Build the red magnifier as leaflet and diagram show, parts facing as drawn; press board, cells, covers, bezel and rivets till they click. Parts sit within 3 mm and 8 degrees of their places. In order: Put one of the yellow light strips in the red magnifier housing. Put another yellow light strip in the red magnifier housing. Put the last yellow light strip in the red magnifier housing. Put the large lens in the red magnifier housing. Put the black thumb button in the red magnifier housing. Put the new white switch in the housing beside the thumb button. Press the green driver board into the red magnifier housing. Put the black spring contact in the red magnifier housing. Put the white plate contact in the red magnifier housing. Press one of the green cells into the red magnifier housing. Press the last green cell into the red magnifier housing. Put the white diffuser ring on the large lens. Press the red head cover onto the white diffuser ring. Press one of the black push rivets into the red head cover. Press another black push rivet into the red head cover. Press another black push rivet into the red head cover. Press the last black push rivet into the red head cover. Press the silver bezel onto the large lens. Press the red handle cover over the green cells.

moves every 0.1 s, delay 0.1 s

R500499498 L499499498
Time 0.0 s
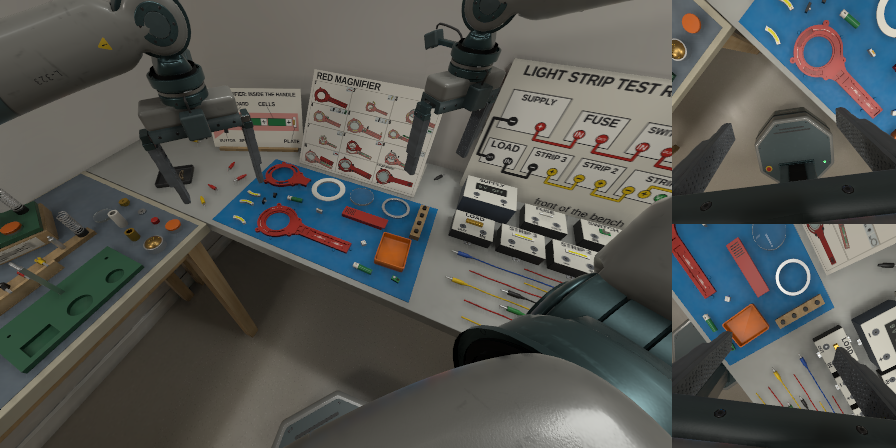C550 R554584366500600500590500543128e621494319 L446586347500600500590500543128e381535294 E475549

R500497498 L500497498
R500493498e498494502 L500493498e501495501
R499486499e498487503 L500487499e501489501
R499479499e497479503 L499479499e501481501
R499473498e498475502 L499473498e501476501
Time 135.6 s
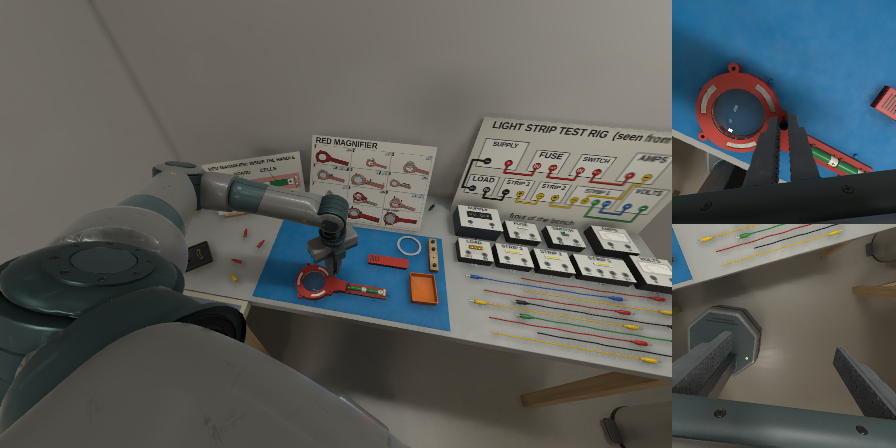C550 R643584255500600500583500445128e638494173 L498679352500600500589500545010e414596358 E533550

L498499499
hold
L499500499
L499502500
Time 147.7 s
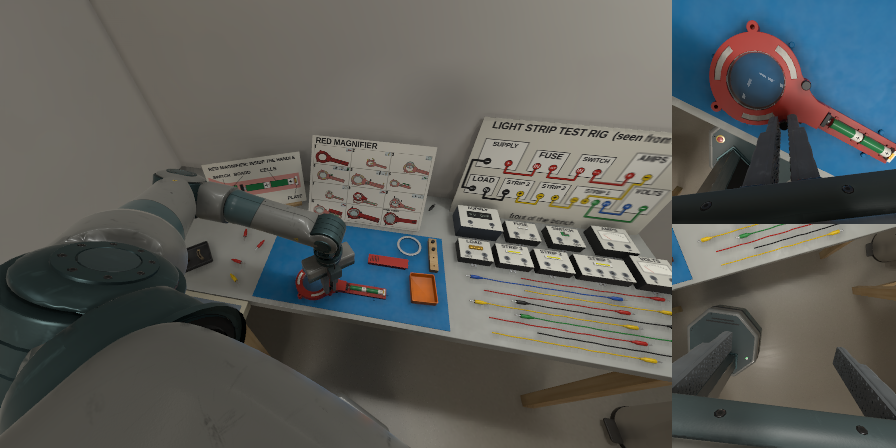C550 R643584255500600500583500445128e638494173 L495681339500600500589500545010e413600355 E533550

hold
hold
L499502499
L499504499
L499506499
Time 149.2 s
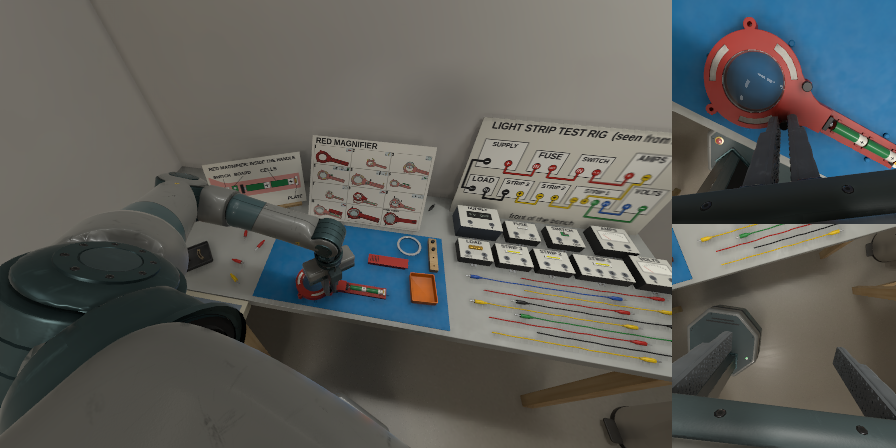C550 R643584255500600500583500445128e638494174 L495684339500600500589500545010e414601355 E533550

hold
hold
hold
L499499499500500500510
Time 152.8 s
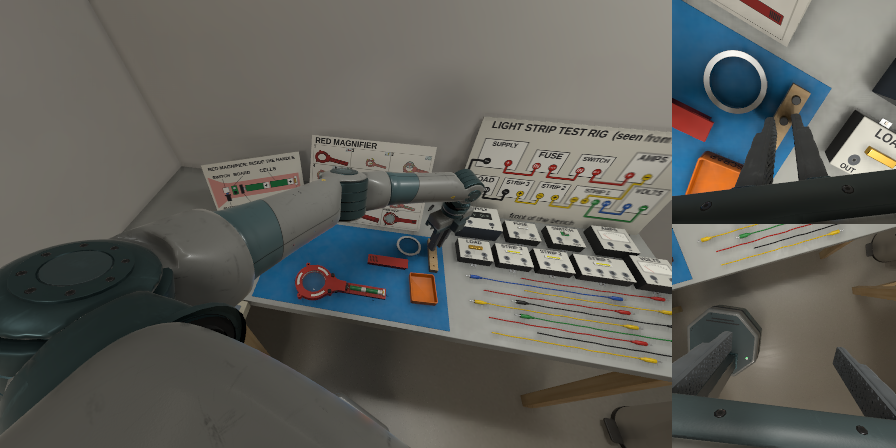C550 R643584255500600500583500445128e637494173 L582681376499600500589500545019e503596351 E533550

L498508500
L499508499
L499506499
L499504499
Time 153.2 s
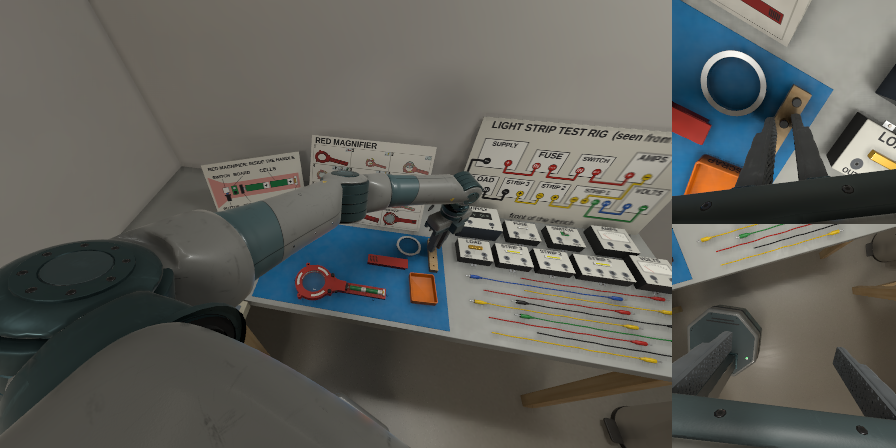C550 R643584255500600500583500445128e637494173 L582683376499600500589501545019e503597350 E533550

hold
hold
hold
L498499500500500499487
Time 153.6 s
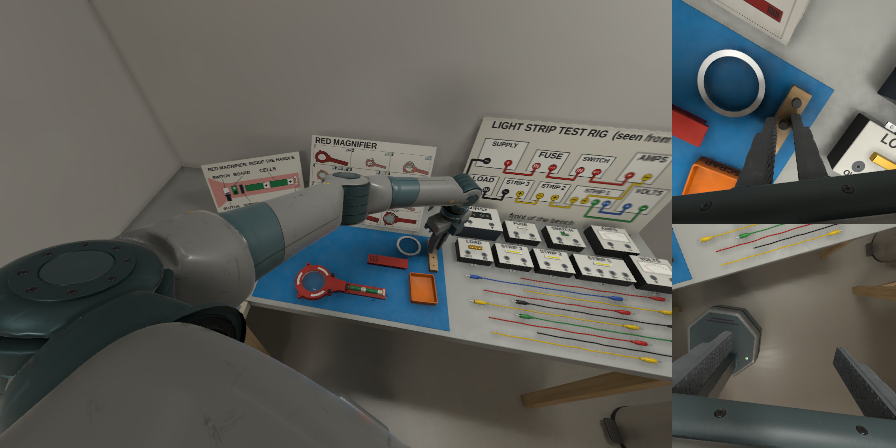C550 R643584255500600500583500445128e637494173 L582684376499600500589500545019e504597349 E533550

hold
hold
hold
hold
hold
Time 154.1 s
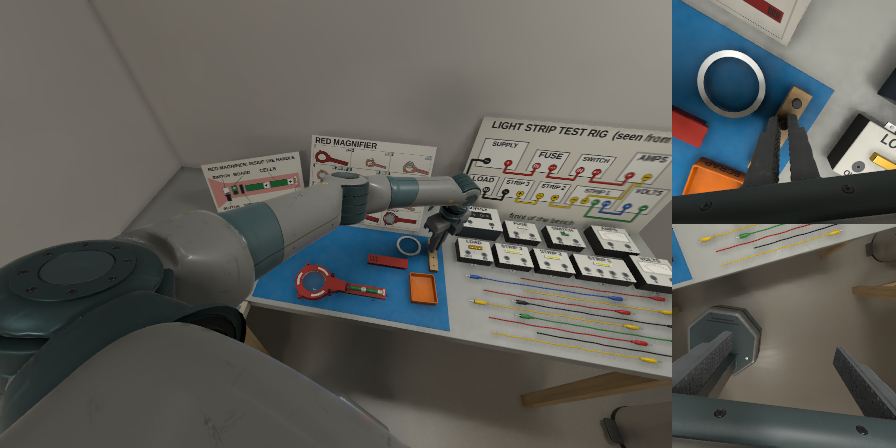C550 R643584255500600500583500445128e637494173 L582684376500600500589500545010e503597350 E533550

hold
L499496499
L499493499
L499489499
L498486499
L498483500
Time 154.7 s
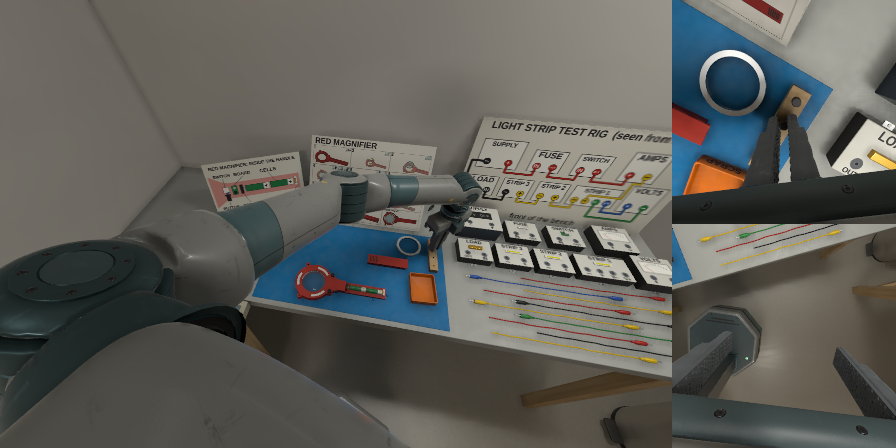C550 R643584255500600500583500445128e637494173 L582682376500600500589500545010e503597350 E533550

L497481499
L488479499
L476479496
L457483494
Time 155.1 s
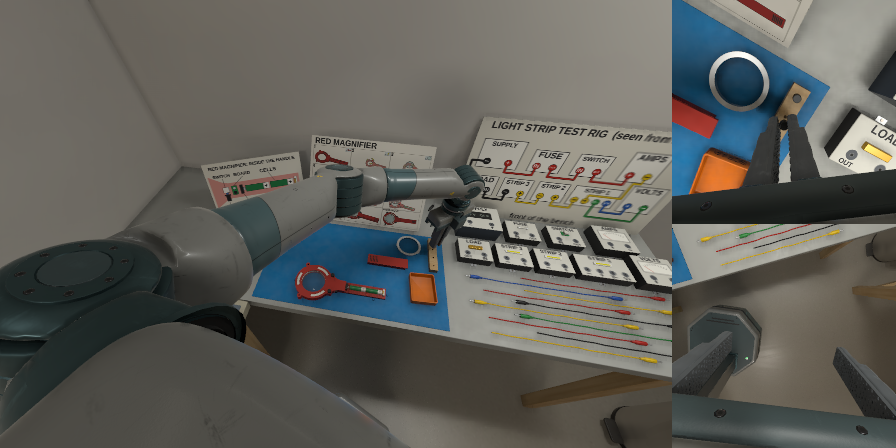C550 R643584255500600500583500445128e637494173 L581676376500600501589499545010e500595353 E533550

L440489492e438509522
L427495490
L421498489
L419499488
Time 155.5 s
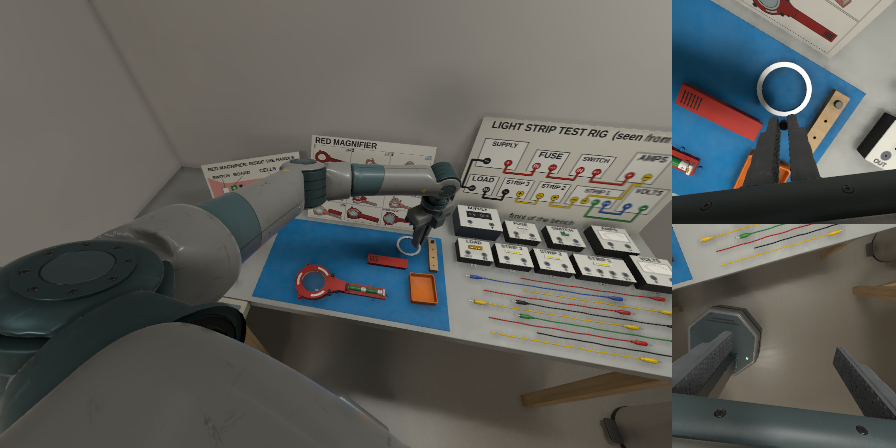C550 R643584255500600500583500445128e637494172 L566673374501600501589499545010e481596360 E533550

L419499488
L419500488
L419500488
L419500488
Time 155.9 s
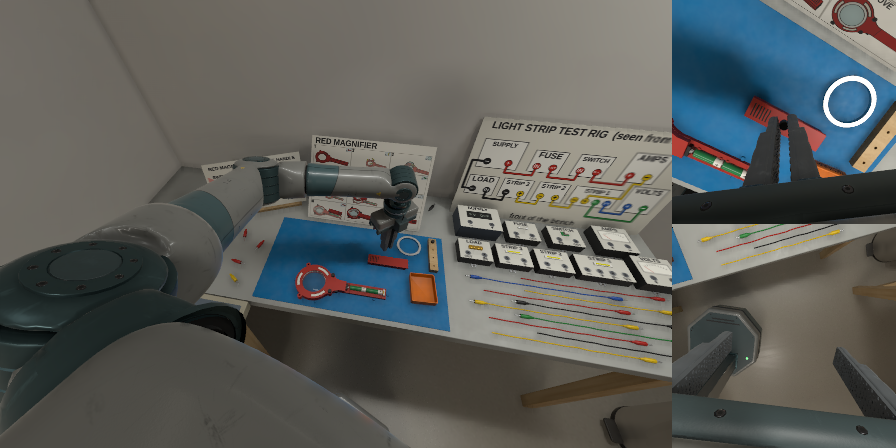C550 R643584255500600500583500445128e638494172 L537673370501600501589499545010e455598364 E533550

L419500488
L419500488
L419500489
L420500489
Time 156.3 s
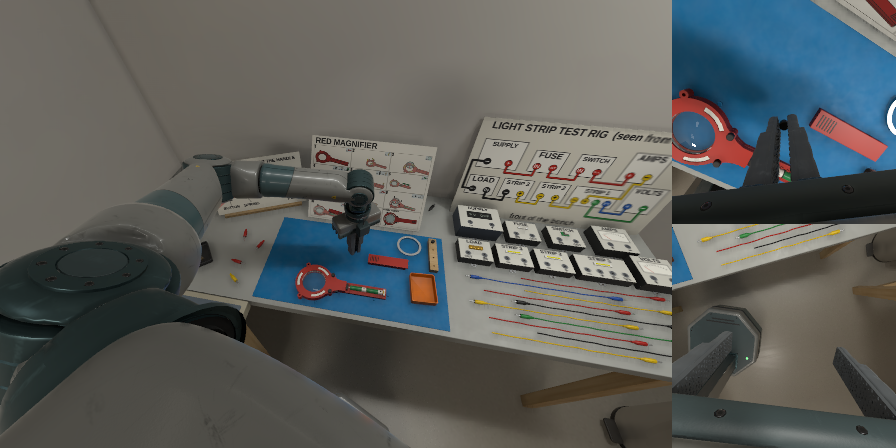C550 R643584255500600500583500445128e638494172 L514673367501600501589499545010e429595363 E533550

L421500489
L429504489
L438509490
L456516493
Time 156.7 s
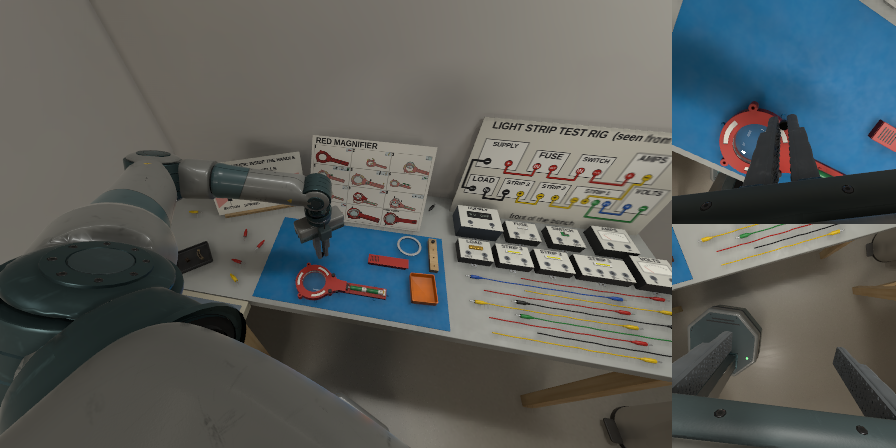C550 R643584255500600500583500445128e638494173 L487674364501600500589499545010e406589357 E533550

L473518496
L487514498
hold
L498502499
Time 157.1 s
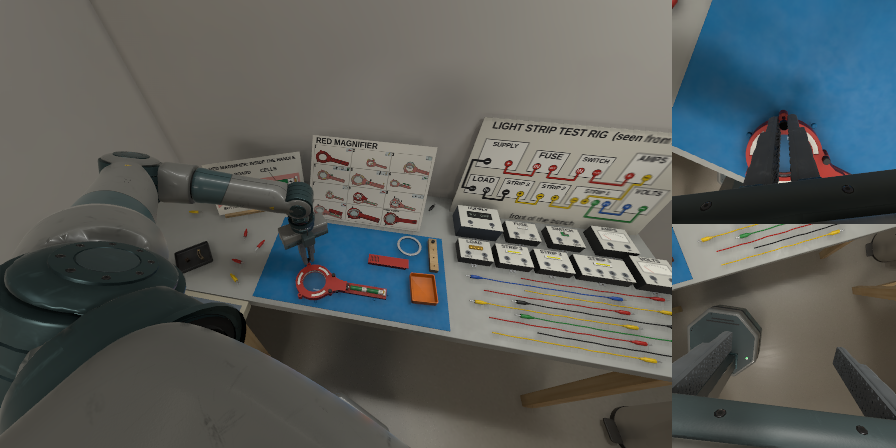C550 R643584255500600500583500445128e638494173 L478679362500600500589500545010e397587353 E533550

hold
hold
hold
hold
